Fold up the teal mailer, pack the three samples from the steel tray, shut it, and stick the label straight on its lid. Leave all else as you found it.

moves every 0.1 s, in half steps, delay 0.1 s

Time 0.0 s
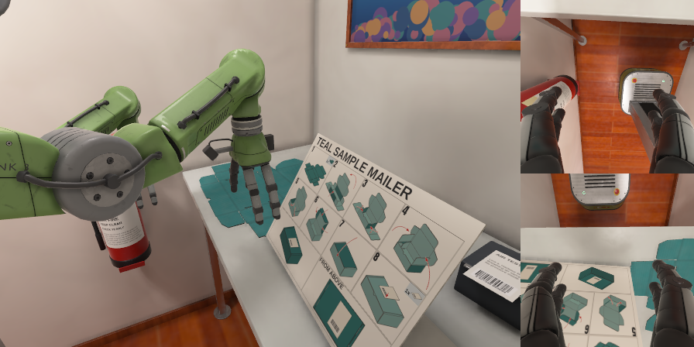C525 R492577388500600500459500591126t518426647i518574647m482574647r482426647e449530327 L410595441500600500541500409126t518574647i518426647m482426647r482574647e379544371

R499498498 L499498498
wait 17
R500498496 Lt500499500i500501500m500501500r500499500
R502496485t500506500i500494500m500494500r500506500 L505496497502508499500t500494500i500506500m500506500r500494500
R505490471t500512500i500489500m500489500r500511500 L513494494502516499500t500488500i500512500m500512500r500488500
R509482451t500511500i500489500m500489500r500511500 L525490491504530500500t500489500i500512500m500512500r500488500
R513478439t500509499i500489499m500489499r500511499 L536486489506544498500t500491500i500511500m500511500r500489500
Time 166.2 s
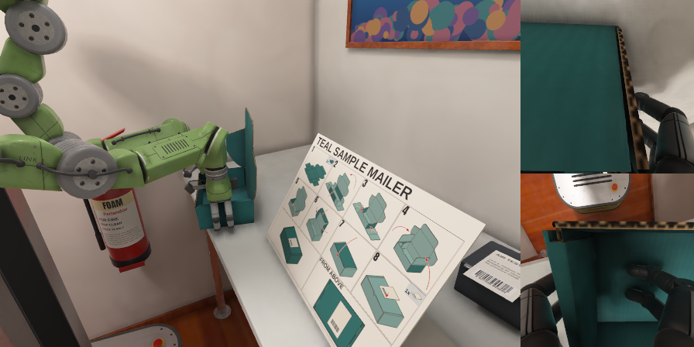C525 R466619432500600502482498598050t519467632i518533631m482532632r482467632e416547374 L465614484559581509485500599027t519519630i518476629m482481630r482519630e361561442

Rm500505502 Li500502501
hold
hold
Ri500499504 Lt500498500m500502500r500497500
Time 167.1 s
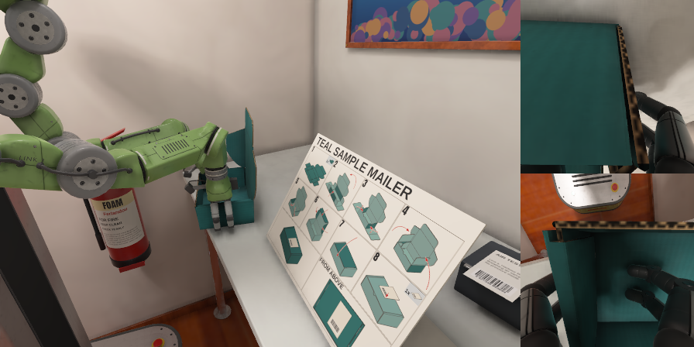C525 R466619432500600502482498598050t518467632i518533631m482532632r482467632e416547374 L465613484559580509485500599023t519516631i518477630m482483631r482515631e361561442

Lt500497500r500500499
Lt500497500r500501500
Rr500505498 Lt500502499r500499499
Rt500500499 Lt500495496i500511496m500512495r500488494
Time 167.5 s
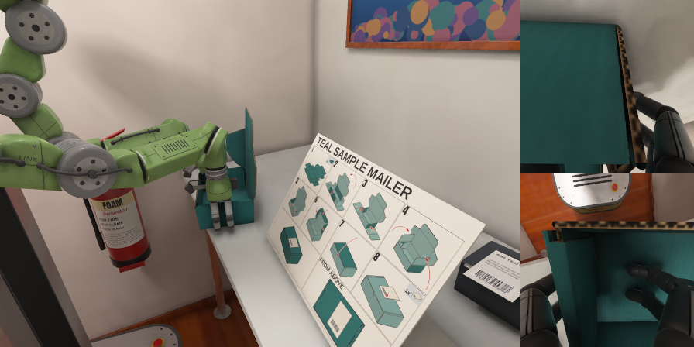C525 R466619432500600502482498598050t518467632i518533631m482533631r482467632e416547374 L465613484559580509485500599021t519513631i518477630m482482630r482514631e361561442

Rt501500500 Lt500488491i500522489m500522487r500478486
Lt500483488i500527483m500527481r500472479
Lt499486490i500519488m500519487r500475481
Rt500501500r500506499 Lt499487491i500514492r500476482
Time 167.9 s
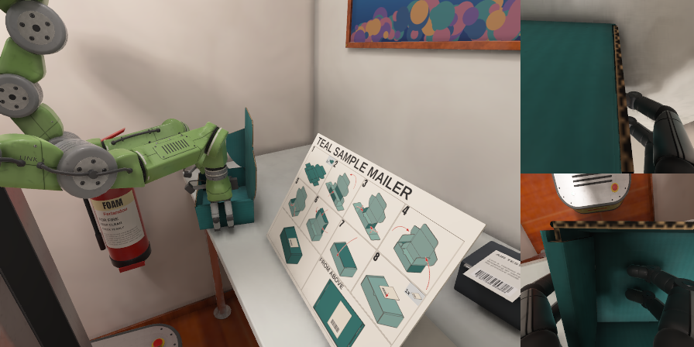C525 R466619432500600502482499598050t519467632i518533631m482533631r482467631e416547374 L465614485559580509485500599006t519510628i518489625m482489627r482510629e361561442

L500498494m500519488
hold
Rt499501500 Lr500476481
L500498494
Rr500507498
hold
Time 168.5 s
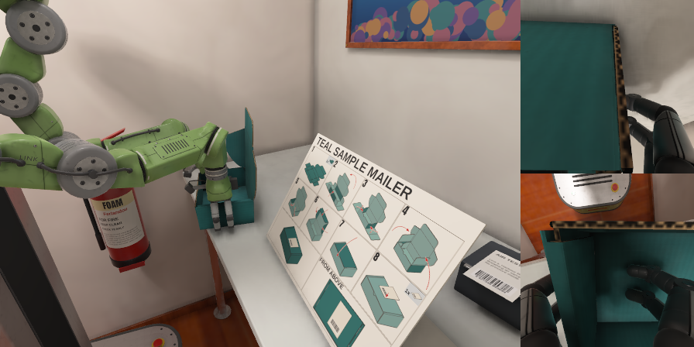C525 R466619432500600502482499598050t518467633i518533631m482533631r482467632e416547374 L465614485559580509485500599005t518510629i518489625m482489628r482510629e361561442

hold
Li500515490
Rt500501501m500506503
hold
Rt501502501
Ri500500504
Rr500508499
hold
Lm500519489
Rt500501499m500506503r500508498
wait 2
L500502494
L500504494
L500510494i499515489m499518489r499475480
Rt499501500 L502514494
Rm500506503 L499520496
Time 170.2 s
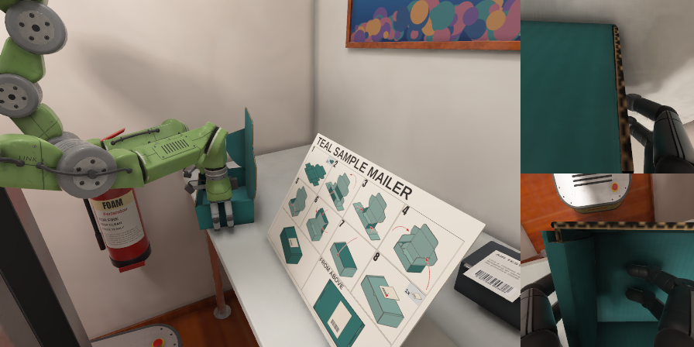C525 R466619432501600502482498598050t519467633i518533631m482533631r482467632e416547374 L465614485560580510485500599005t518510629i518489625m482489628r482510629e361561442

L499524496
Ri500500504r500507497 L499528496
L499530496i500515492m500521486r500476482
L499530496
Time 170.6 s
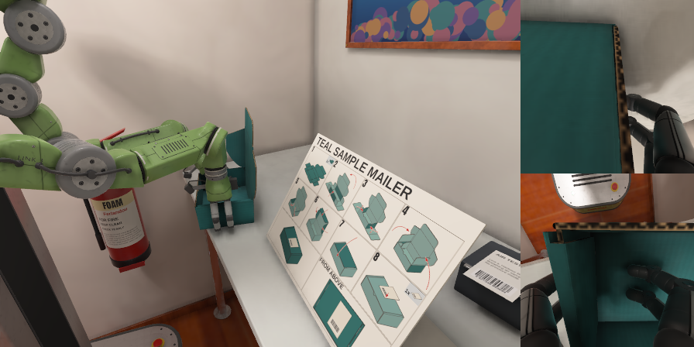C525 R466619432501600502483498598050t518467633i518534632m482533632r482468632e416547374 L465614485561579510485499599005t518510628i518488624m482488627r482509629e361561442

Rt501500500
Ri500499504
hold
Lt501489493i500513494m500519488r500478484
Rr500506498 L499536496t501492495i500509497m500515492r500482488
Rm500504502 L499540496t501494496i500506498m500512493r500485490
L499546496t500495497i500504500m500510496r500487493
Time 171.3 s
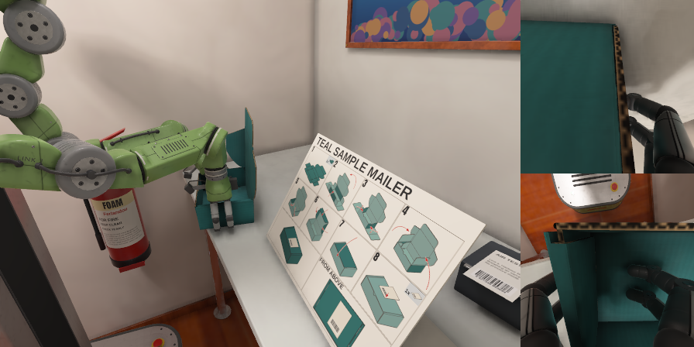C525 R466619432501600502483498598051t519467633i518534632m482534632r482468631e416547374 L465614485561579510485499599006t518510628i518488624m482488627r482510628e361561442

Rt500500499i500498504 L498546493t500497498i500502500m500508496r500488494
L498544493t500497500i500502501m500507498r500490496
Ri500498503r500505498 Lt500498500i500501501
Li500500501m500506498r500491496
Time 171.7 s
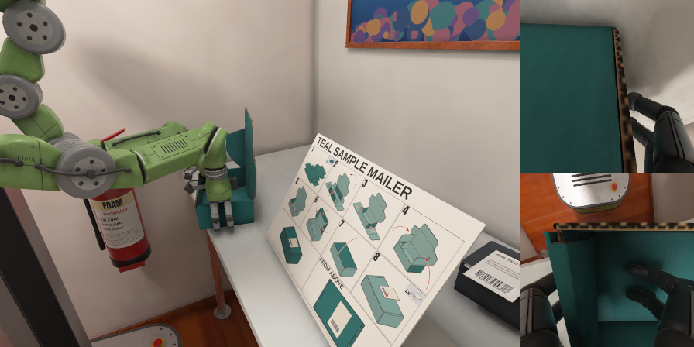C525 R466619432501600502483498598051t519467632i518534632m482534632r482468631e416547374 L465616485559580510484499599006t519510627i518488625m482488627r482510628e361562443

Lt500498499
Rm500503502 Lm500505498r500492496
Lr500492497
R496520494i500498503 Lt500497499i500502499m500507497r500490495
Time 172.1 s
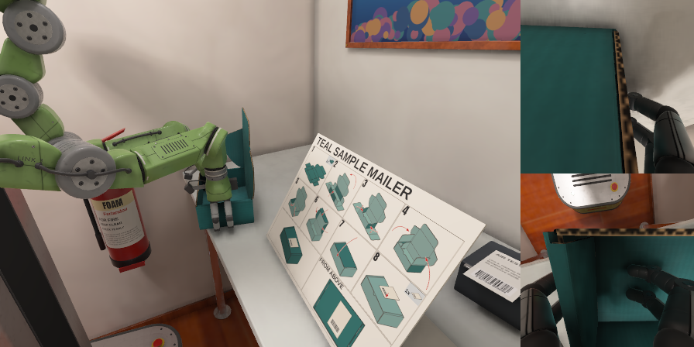C525 R466619432501600502483498598051t519467632i518534632m482533632r482467631e416547374 L465616485558581510484499599006t519510627i518488627m482488627r482510628e362562443

R496510494 L500530494t500493496i500508495m500513493r500484491
R496494494 L500526494
R499460497494500500500m500502501 L500520494m500514493
R504424501496502499500i500498501m500499499r500503499 L500516494
R506402500500508500500i500500498m500497498 L500514494r500483490
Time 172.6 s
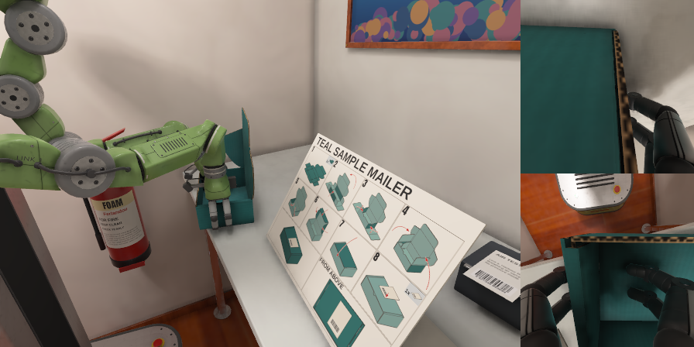C525 R465616431500600499483501598049t519467632i518532634m482536634r482470630e415546374 L465616485558581510485499599005t519510628i518488626m482488627r482509628e362562443

R504404493501514504500r500501500
R506434483504524508500
R506470477505532510500i500501499r500498501 Lm500514492
R505488474506534513500i500501499r500497501
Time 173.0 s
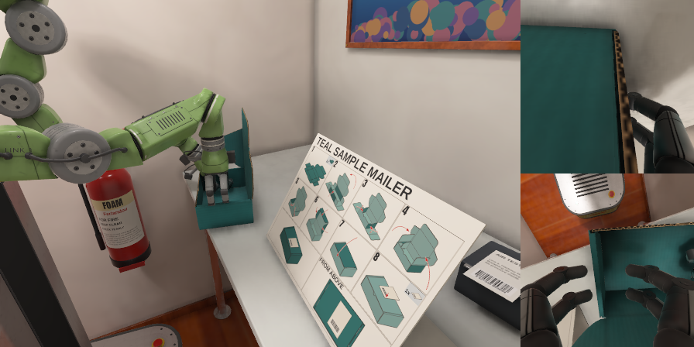C525 R466597430498600501494499600049t519467632i518532633m482533632r482471630e415539373 L465616485558581509485499599005t519509628i518488626m482488628r482509629e361562443

R505490474509534511500r500497501
R503492473507536511500
R502492475507536511500
R503494478507534511500r500499500
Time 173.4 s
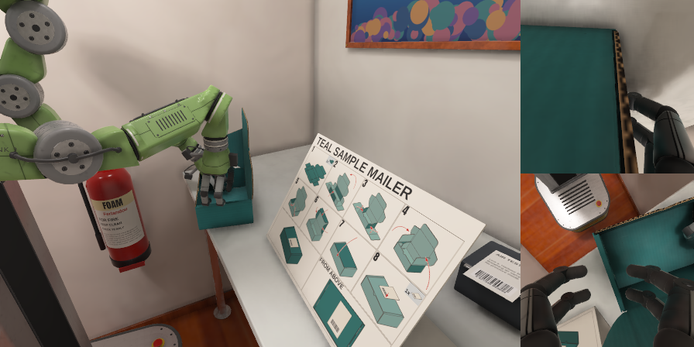C525 R467595425491599509520493598049t519467632i518533632m482533632r482468631e415537368 L465616485558581509485499599005t519510628i518488626m482488628r482509629e361561443

R503494478509534511500e496510482 Le493500496
R504492476509536511500e494512481
R502494475506536513500e491508482
R501492477506534513500e491506482
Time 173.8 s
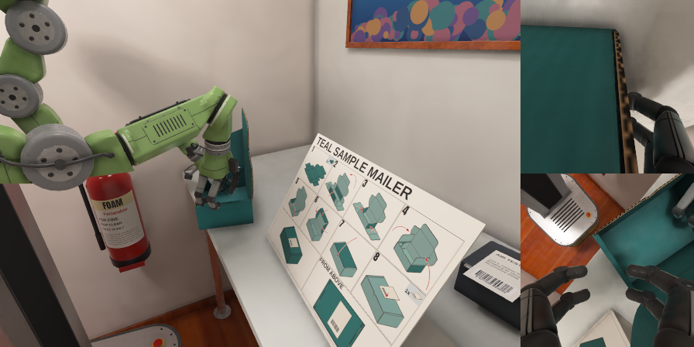C525 R467593420487598518546490588049t519467632i518533632m482533632r482468631e413538364 L465616485558581509485499599005t519510628i518488626m482488628r482509629e361561443

R501492477507534511500e489504482
R503492478509534511500e486504480
R504494476509536511500e487512483 Le493502496
R502494475507536511500e485508482
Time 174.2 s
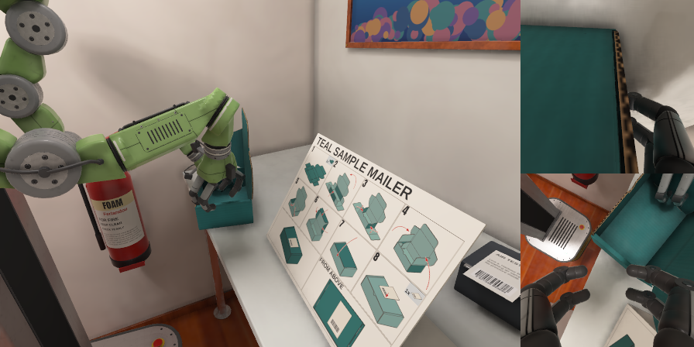C525 R467591415484595527568490573049t519467632i518533632m482533632r482467631e411539360 L465616485558581509485499599005t519509628i518488626m482488628r482509629e361561443

R501494477507534511500e482502483
R501492477507534511500e484508486 Le493498496
R502494475507534511500e482510485
R502494475509534511500e479504487 Le493508496
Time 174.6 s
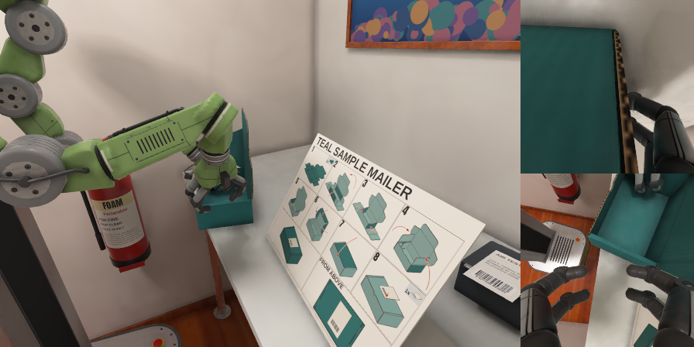C525 R468589410485592537586493551049t519467632i518533632m482533632r482467631e407540357 L465616485558581509485499599005t519509628i518488626m482488628r482509629e362561443

R501492477509534511500e479500487
R501492477507534511500e479506489 Le493502496
R503492480506530508500e482510492 Le493496496
R501496485504520506500e485506493
